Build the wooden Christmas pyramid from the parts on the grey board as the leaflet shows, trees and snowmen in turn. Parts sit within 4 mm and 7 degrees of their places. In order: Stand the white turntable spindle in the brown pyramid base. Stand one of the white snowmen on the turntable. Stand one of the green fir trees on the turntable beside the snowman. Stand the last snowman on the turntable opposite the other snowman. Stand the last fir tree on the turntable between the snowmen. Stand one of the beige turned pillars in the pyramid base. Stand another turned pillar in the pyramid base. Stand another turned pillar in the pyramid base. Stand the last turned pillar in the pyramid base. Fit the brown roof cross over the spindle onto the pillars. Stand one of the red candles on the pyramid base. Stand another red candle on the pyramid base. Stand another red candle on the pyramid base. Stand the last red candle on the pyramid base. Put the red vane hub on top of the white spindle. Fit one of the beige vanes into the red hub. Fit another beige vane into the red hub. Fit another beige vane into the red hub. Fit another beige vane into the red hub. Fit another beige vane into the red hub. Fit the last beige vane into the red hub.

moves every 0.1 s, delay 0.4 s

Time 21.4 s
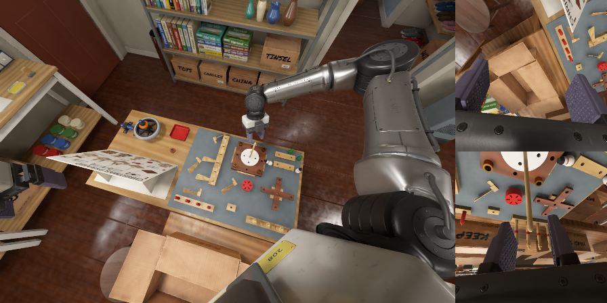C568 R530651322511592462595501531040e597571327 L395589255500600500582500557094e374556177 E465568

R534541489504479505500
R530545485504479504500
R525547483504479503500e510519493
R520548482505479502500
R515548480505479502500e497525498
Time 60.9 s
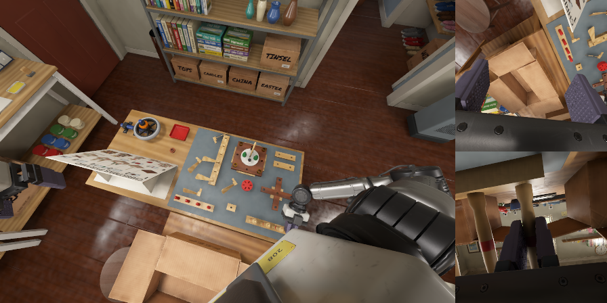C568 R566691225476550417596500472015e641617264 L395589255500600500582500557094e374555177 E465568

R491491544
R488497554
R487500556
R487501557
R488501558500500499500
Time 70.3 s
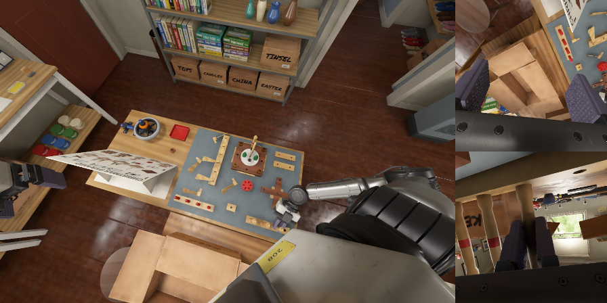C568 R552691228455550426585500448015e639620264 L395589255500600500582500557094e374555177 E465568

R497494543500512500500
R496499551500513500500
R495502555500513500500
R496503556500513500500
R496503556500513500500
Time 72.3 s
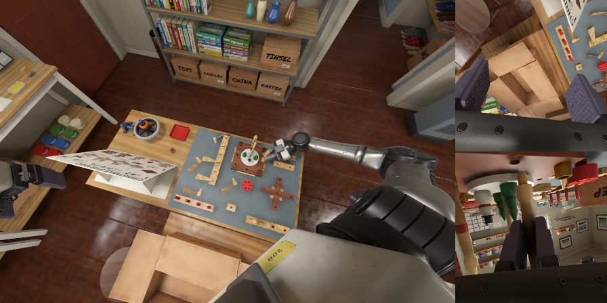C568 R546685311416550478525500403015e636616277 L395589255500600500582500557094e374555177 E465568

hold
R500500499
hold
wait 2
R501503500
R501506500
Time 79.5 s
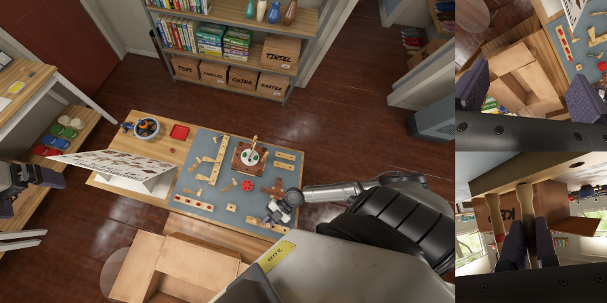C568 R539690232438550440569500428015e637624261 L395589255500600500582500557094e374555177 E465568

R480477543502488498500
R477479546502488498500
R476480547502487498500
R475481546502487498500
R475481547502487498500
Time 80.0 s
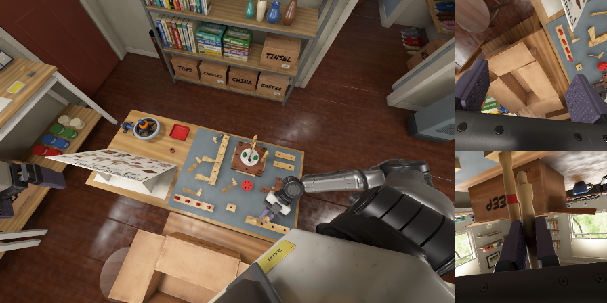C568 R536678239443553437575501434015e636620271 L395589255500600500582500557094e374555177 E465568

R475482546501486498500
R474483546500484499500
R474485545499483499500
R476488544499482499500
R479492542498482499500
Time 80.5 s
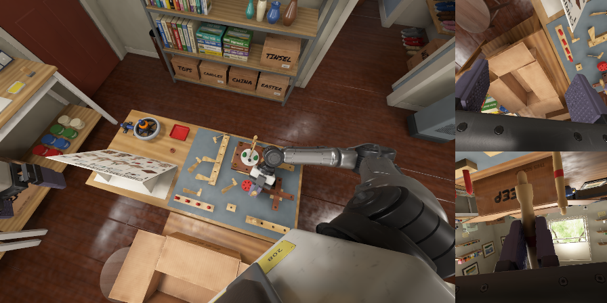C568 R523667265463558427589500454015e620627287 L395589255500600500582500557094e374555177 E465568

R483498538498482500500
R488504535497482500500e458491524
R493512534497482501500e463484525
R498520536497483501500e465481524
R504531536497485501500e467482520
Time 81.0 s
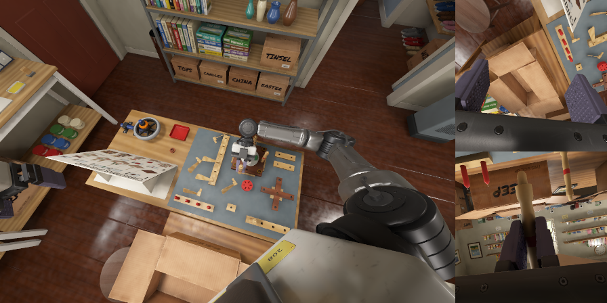C568 R512660286485557419598498480015e595632302 L395589255500600500582500557094e374555177 E465568

R508537535498487501500e468483517
R510538532499491501500e471487513
R511535527500494501500e474492508
R509529521e478498503
R507521515500498500500
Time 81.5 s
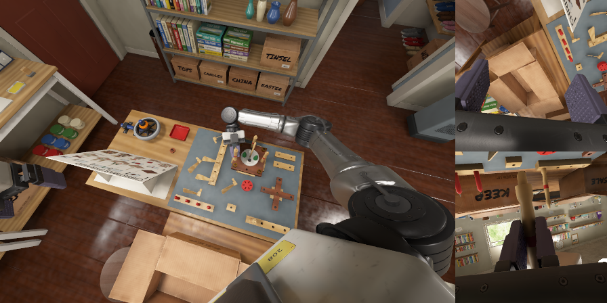C568 R508668307512551415599499514015e576625314 L395589255500600500582500557094e374555177 E465568

R504512508
hold
hold
R500500500
R500501500
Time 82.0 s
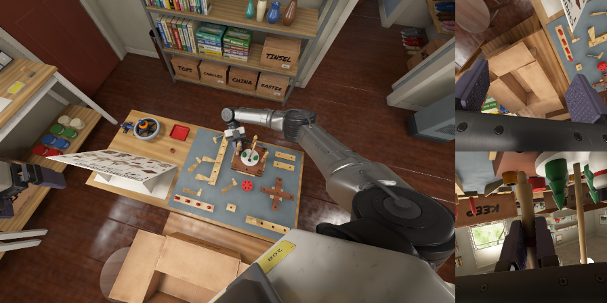C568 R513683319520550416597501523015e563622317 L395589255500600500582500557094e374555177 E465568

R499503500
R499506500
R499507500
R500506500
R500505500
R500506500
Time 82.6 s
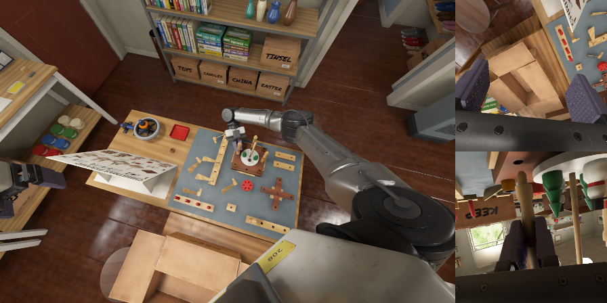C568 R513685320520550416597500524015e562622317 L395589255500600500582500557094e374555177 E465568

R500508500
R500509499
hold
hold
hold
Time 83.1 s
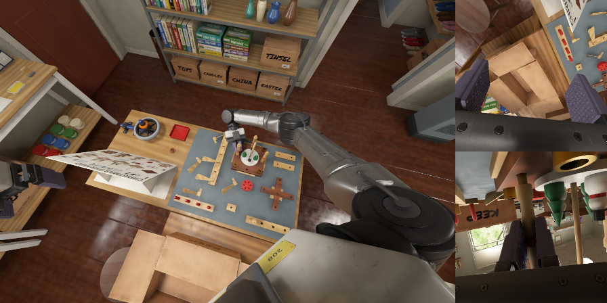C568 R513688320520550416597500524015e559624316 L395589255500600500582500557094e374555177 E465568

R500500500500500500526
hold
hold
hold
hold
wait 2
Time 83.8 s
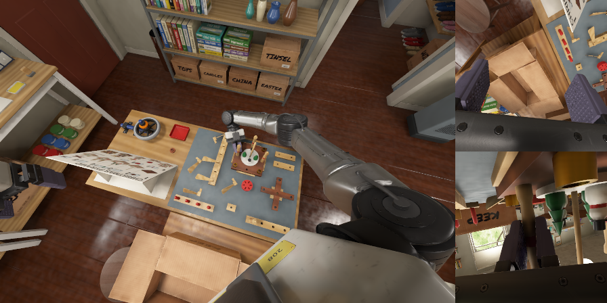C568 R513690320521550416597500524015e558625315 L395589255500600500582500557094e374555177 E465568

hold
R498497505
R496492514
R494485521502499501500
R495479523505497502500
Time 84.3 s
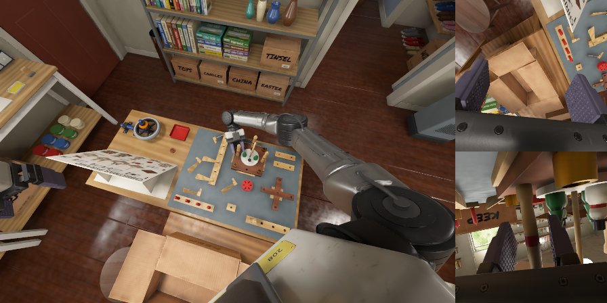C568 R513690320521550416597500524041e558625315 L395589255500600500582500557094e374555177 E465568

R497472515507495503500
R500463501509494503500e531474518
R504459486510493503500e542469519
R507459473510493503500e544472514
R508464463509493504500e539480507
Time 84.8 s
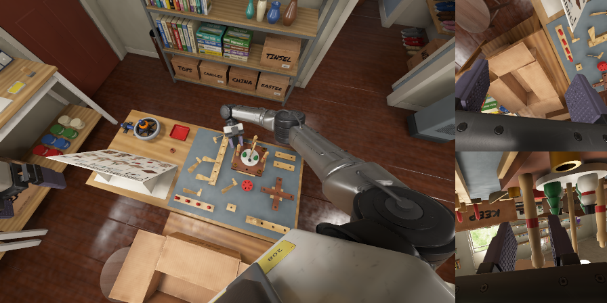C568 R512685327521553418597501526041e555621317 L395589255500600500582500557094e374555177 E465568

R509469457508492504500e533485503
R509476453507491503500
R509484450507490503500
R509493447507490504500
R510500446507489504500
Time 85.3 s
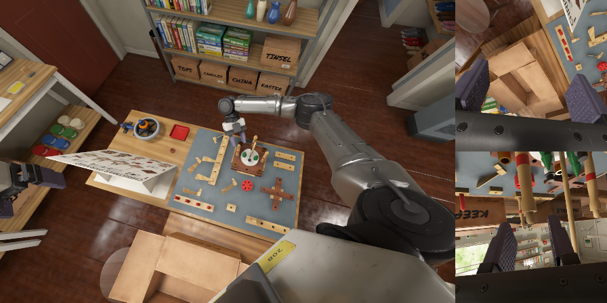C568 R513666319527568431593501537041e573608324 L395589255500600500582500557094e374555177 E465568

R509506445506488504500
R507510445505487504500
R506513446505487504500
R506515446505487505500
R505515446505487505500e479522492
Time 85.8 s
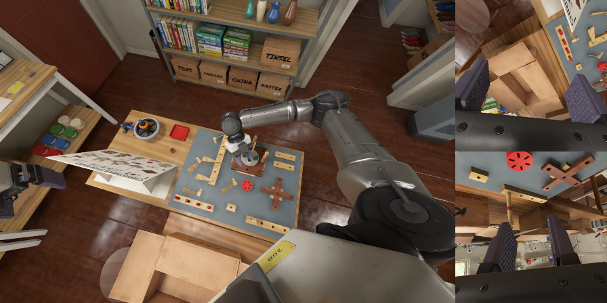C568 R518659294533578447585500553041e582607323 L395589255500600500582500557094e374555177 E465568

R504514446504487505500e474523490
R503512447504487505500
R502510447504487505500
R501507454503488504500
R500504465502491504500
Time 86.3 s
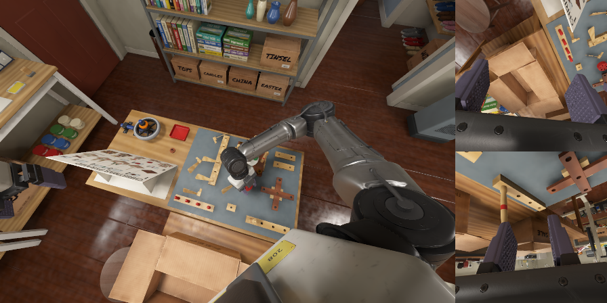C568 R521666266537585464570500572041e576616320 L395589255500600500582500557094e374555177 E465568

R500502479501495502500
R500501491500498501500
hold
R500500501
hold
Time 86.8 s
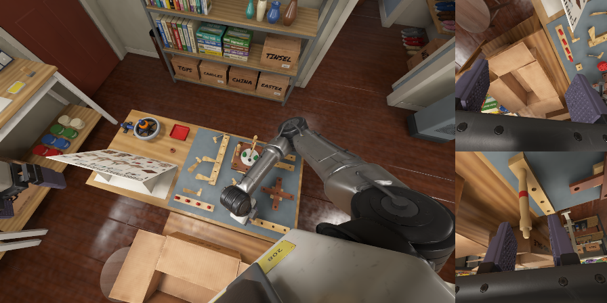C568 R522670242536590477553500585041e561629312 L395589255500600500582500557094e374555177 E465568

hold
R503506499
R505513497
R507517496
R506517496
R506516497
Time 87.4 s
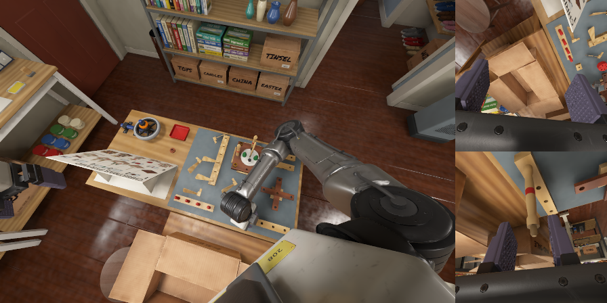C568 R522670240536591478552500586041e559630311 L395589255500600500582500557094e374555177 E465568

R506513497
R504507498
R501503499
hold
hold
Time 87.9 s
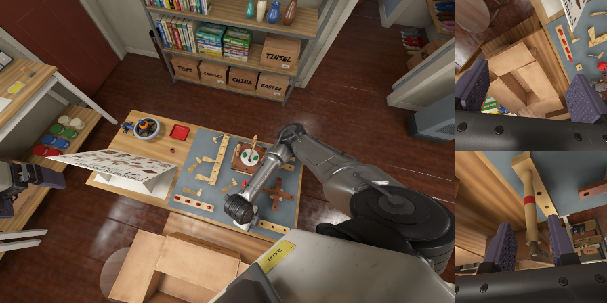C568 R524678238536591478552500586041e563633309 L395589255500600500582500557094e374555177 E465568

R500499500500500500460
hold
R500500500
hold
hold
hold
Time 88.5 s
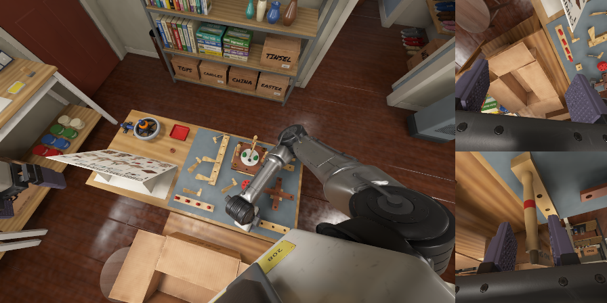C568 R525680237536591478552500586041e564634308 L395589255500600500582500557094e374555177 E465568

hold
hold
R500498500
R500490500
R500481501
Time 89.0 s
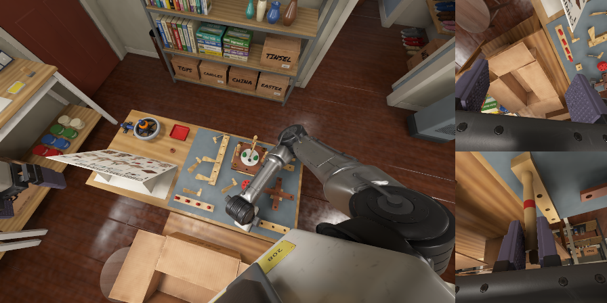C568 R525680237536591478552500586017e564634308 L395589255500600500582500557094e374555177 E465568

R499475506500499499500
R499475512500498498500
R499480527499496496500
R499487542498494496500
R499493553499494496500
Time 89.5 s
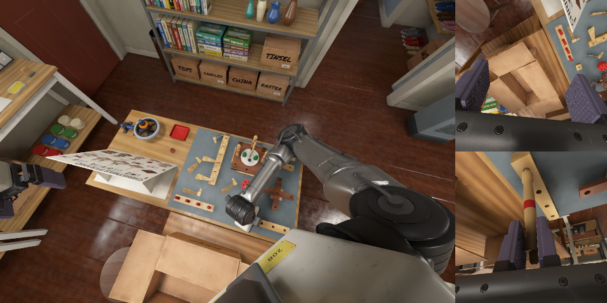C568 R525677237536591478552500586017e563633309 L395589255500600500582500557094e374555177 E465568

R499496557499494497500
R499499558499493498500
R499500559500492500500e519470515
R499503558501492502500e519473512
R499505557501493504500e519477509
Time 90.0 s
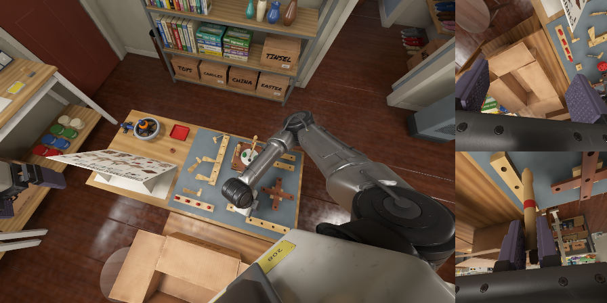C568 R525667253542588479545499589017e566622317 L395589255500600500582500557094e374555177 E465568

R499509552501494504500
R498511546502495504500
R498512536501496503500
R498511526501497502500
R499507514
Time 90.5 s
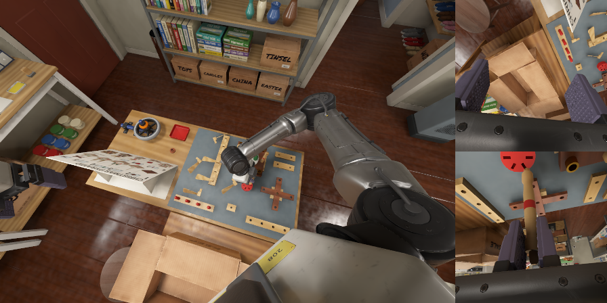C568 R525668283544589484534500594017e577608324 L395589255500600500582500557094e374556177 E465568

hold
hold
hold
R500503499
R500506499499500500500
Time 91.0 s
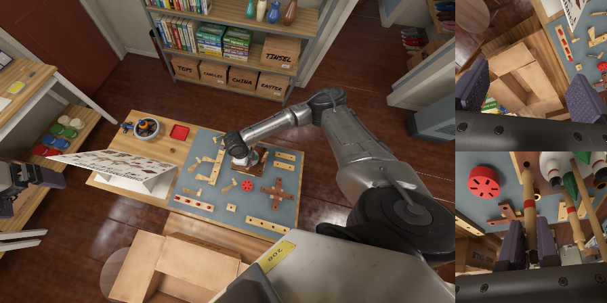C568 R524673300541591488528500596017e580605325 L395589255500600500582500557094e374555177 E465568

R500507500
R500505500
R500505500
R500506499
R500507500
R500508500
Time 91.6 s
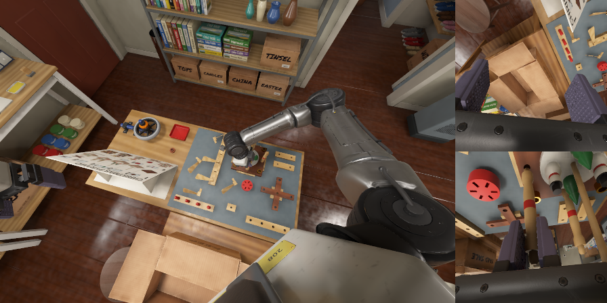C568 R524675300541591488528501596017e580606324 L395589255500600500582500557094e374555177 E465568

R500506500
hold
hold
hold
hold
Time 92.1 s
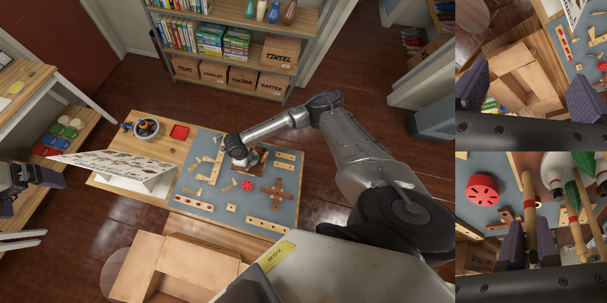C568 R524678300541591487528501596017e580607324 L395589255500600500582500557094e374555177 E465568

hold
R499499501
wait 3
R500500500500500501533
hold
hold
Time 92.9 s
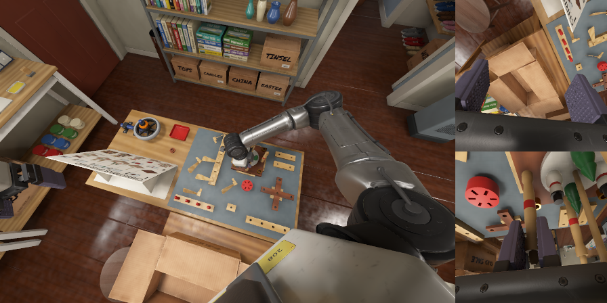C568 R524679300541591488528501596017e579607324 L395589255500600500582500557094e374555177 E465568

hold
hold
hold
hold
hold
R498495501
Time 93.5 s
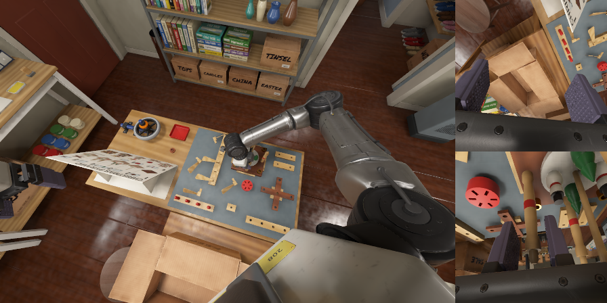C568 R524679300540591488528501596038e580607324 L395589255500600500582500557094e374555177 E465568

R494486502
R492479503500498500500
R493478502500494501500
R500481500500490502500
R509487499500486503500
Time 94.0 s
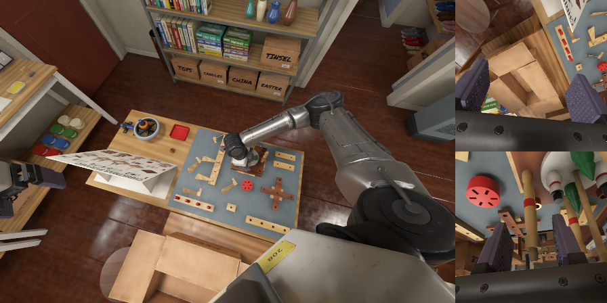C568 R523677300540591488528501596050e580607324 L395589255500600500582500557094e374555177 E465568

R522495496500481504500e519489500
R534502493499475505500e530488497
R542508491498471505500
R545514489498469505500
R543519489497469506500
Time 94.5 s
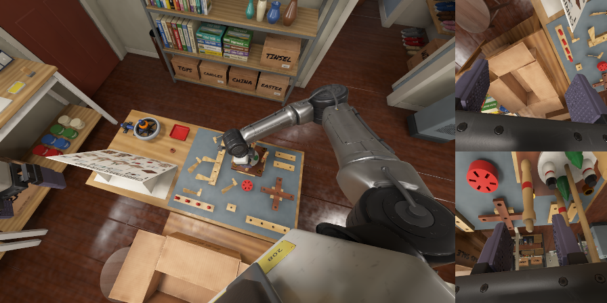C568 R524668301538592494512502599050e580603326 L395589255500600500582500557094e374555177 E465568

R540523489496469506500
R536526489494469506500
R533527488493469507500
R530528487493469507500
R528528486493469508500
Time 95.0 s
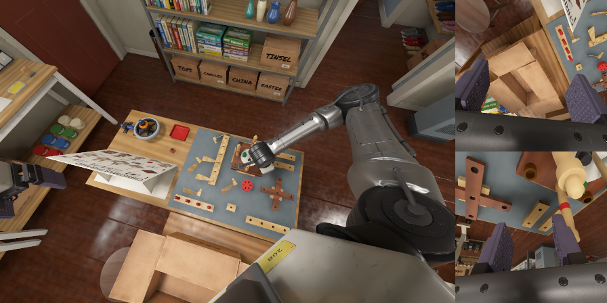C568 R545675296528596508460504592050e599598321 L395589255500600500582500557094e374555177 E465568

R524525486493471508500
R521520487493474507500
R516516489494478506500e510494495
R511512491495483505500e508496496
R507507495497489504500e507498495
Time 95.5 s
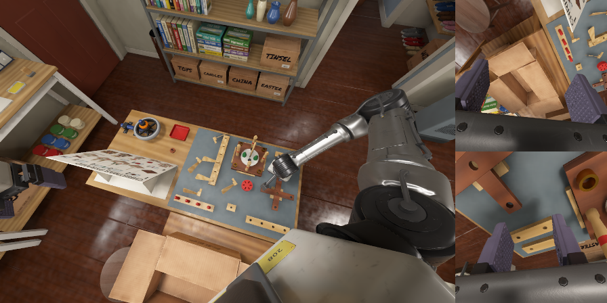C568 R560689289510599507417504556050e615596313 L395589255500600500582500557094e374555177 E465568

R504503497
hold
hold
hold
R500506500
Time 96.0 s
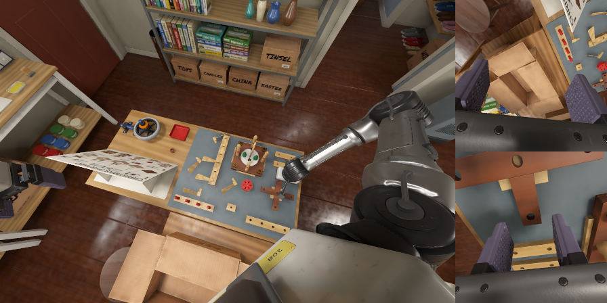C568 R567695284500600501404500528050e621594309 L395589255500600500582500557094e374555177 E465568

R500513499
R500518499
R500519500
R500517500
R500514500
R500508500
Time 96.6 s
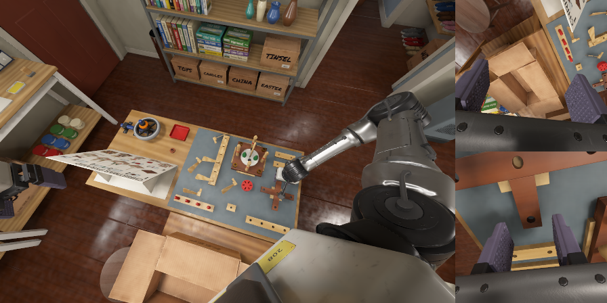C568 R567698284500600500404500528050e621595309 L395589255500600500582500557094e374555177 E465568

hold
R500500500
R500500500
R500500500500500500460
R500500500500500500460
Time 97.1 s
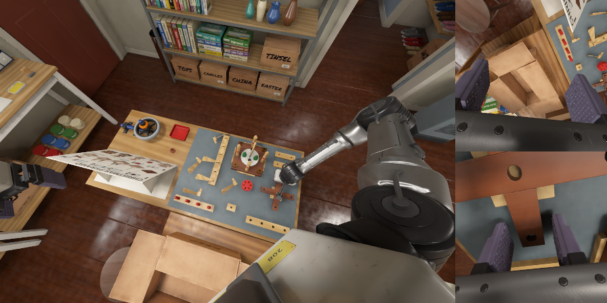C568 R567706284500600500404500528050e617600310 L395589255500600500582500557094e374555177 E465568

R500500500500500500460
hold
R500500500500500500460
R500500500500500500461
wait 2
R500498500
R500490500
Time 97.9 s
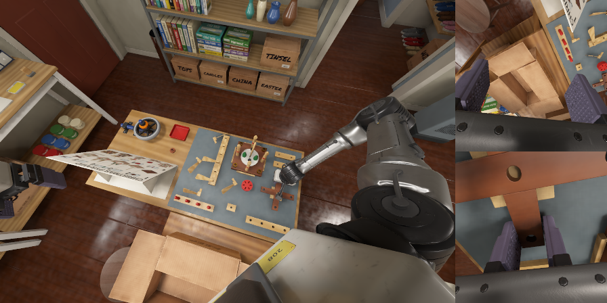C568 R567706284500600501404500528028e617600310 L395589255500600500582500557094e374555177 E465568

R500479502499500500500
R500471510496500500500
R500466519494500500500
R498461529493499500500
R495459534493499500500
R491458537494500500500
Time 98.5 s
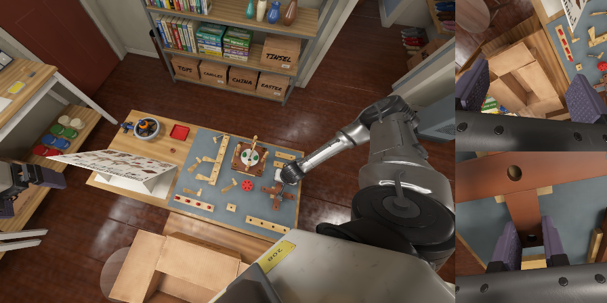C568 R567702284500600500404500528027e619598310 L395589255500600500582500557094e374555177 E465568

R487458536495500500500
R482458534
R477458531498500500500
R472459528
R468460526501500500500
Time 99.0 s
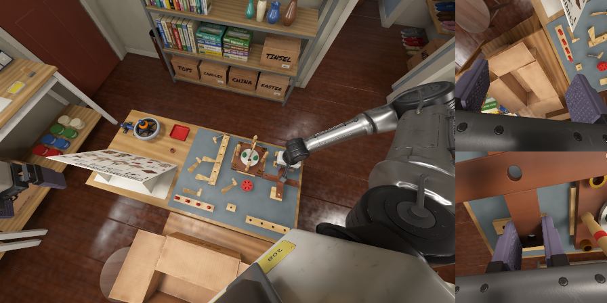C568 R565682298500599489404503527027e627583307 L395589255500600500582500557094e374555177 E465568

R463464526504500500500e479492519
R461470526506500500500e473493522
R462479529507500500500e471495522
R467487531508501500500e472498519
R476495529506501500500e476498515
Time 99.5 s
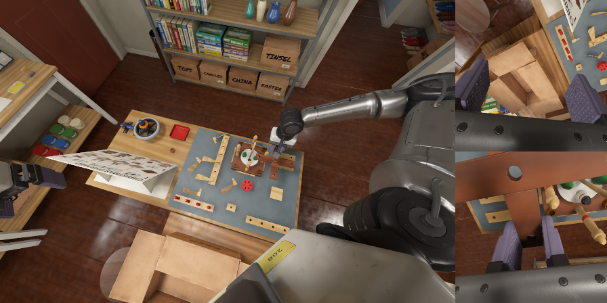C568 R553661314500599487404503527027e625578310 L395589255500600500582500557094e374555177 E465568

R485501524504500500500
R493502514
R498501505501500500500
hold
hold
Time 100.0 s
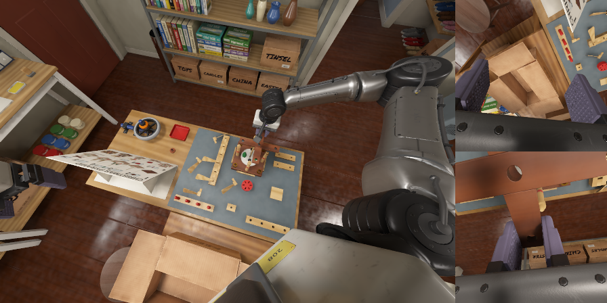C568 R536651329500600498404501528027e612575320 L395589255500600500582500557094e374555177 E465568

hold
hold
R500503500
R500506500
R500508500501500500500
R500508500
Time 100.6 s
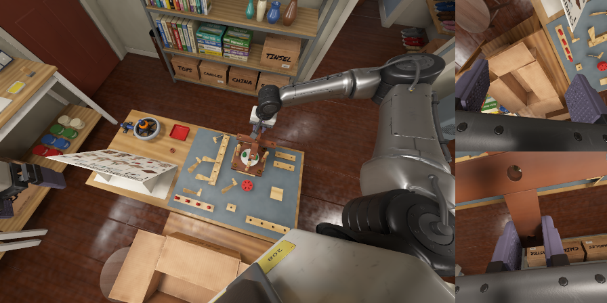C568 R534651333500600500404500528027e610575321 L395589255500600500582500557094e374555177 E465568

R500511499
R500515500
R500521500
R500525500
R500525500
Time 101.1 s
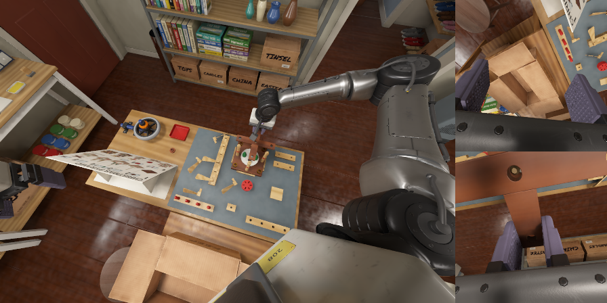C568 R534654333500600501404500528027e609576321 L395589255500600500582500557094e374555177 E465568

R500521500
R500515500
R500510500
R500507500
R501507500
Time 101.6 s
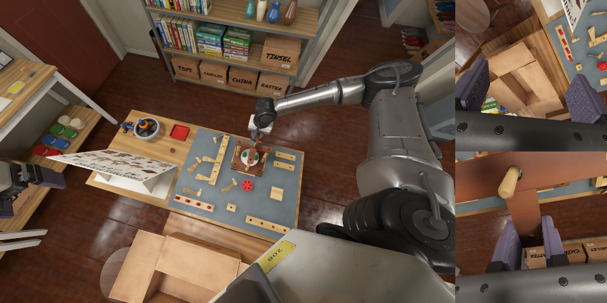C568 R534665333500600501404500528027e606581322 L395589255500600500582500557094e374555177 E465568

R500508500
R500508500
hold
hold
hold
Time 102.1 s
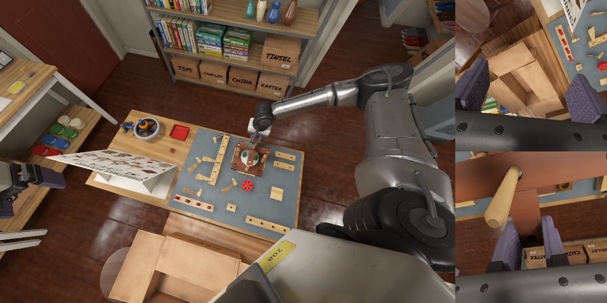C568 R534671333500600501404500528027e604583323 L395589255500600500582500557094e374555177 E465568

R500500500500500500523
hold
hold
hold
hold
hold
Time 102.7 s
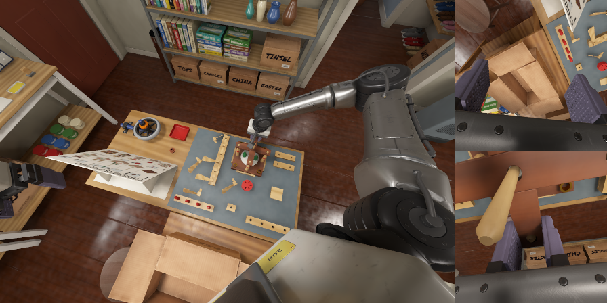C568 R534673332500600501404500528027e604584323 L395589255500600500582500557094e374555177 E465568

hold
hold
R500494500
R500484500
R499477500500499500500
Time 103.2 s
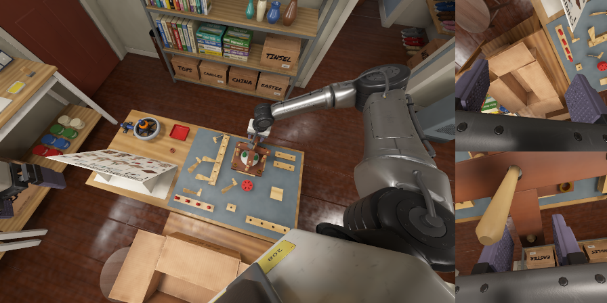C568 R534673333500600501404500528049e604584323 L395589255500600500582500557094e374555177 E465568

R497478500501496500500
R489484497502493499500
R477489493502489499500e482496509
R464495488502486499500e468499514
R455500483503485499500e457503516
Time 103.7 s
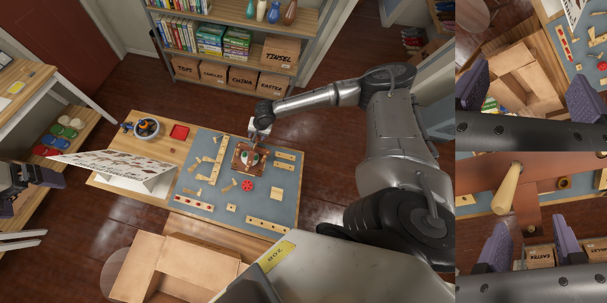C568 R534667332500600501404500527050e606582322 L395589255500600500582500557094e374555177 E465568

R450504477503485500500e450507515
R450507473503486500500
R452509470503487500500
R455511467502487500500
R457512465502487501500
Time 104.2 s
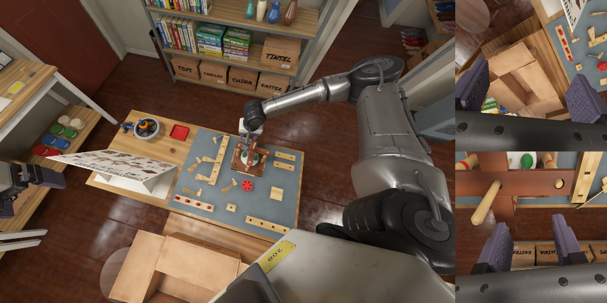C568 R521663328501600505400501508050e594581327 L395589255500600500582500557094e374555177 E465568

R460512462502487501500
R462513460503487501500
R464514458503487501500
R466515456503487502500e451515489
R468515455503487502500
